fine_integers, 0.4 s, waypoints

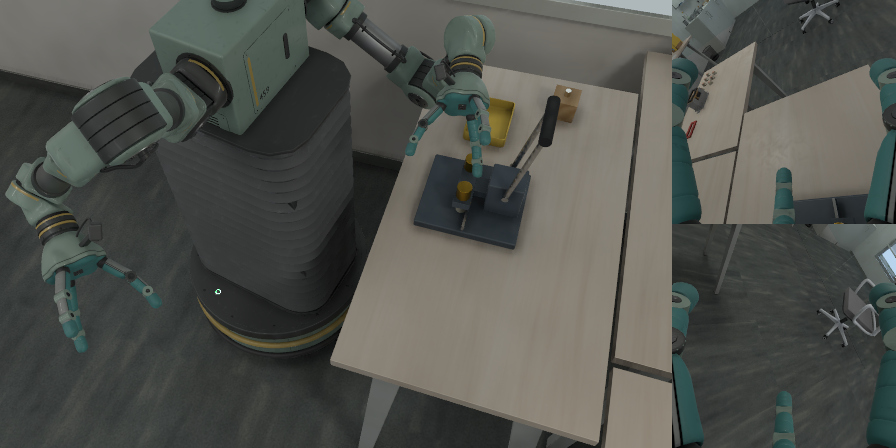R 193 -612 298, 80 -47 -38, -46 -88 12, 142, tips 0 -82 147, 71 41 147, -71 41 147. L 526 -51 290, 32 -90 -30, -94 -33 -2, 142, tips 0 82 147, 71 -41 147, -71 -41 147. Base. Camera 747 -793 1163, -32 48 -82, 87 49 -5
19322,-61170,29843,22968,-4582,14920,14210,0,-8184,14667,7070,4080,14674,-7069,4080,14674,52588,-5057,29042,17085,-12314,12697,14210,0,8202,14656,7110,-4104,14652,-7108,-4106,14653,0,0,0

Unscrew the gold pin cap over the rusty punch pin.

16874,-60407,28836,24753,-649,10382,14210,0,-8180,14669,7068,4079,14675,-7068,4079,14675,52590,-5074,29036,17077,-12308,12701,14210,0,8202,14656,7111,-4105,14652,-7109,-4107,14652,-2,-5,-3
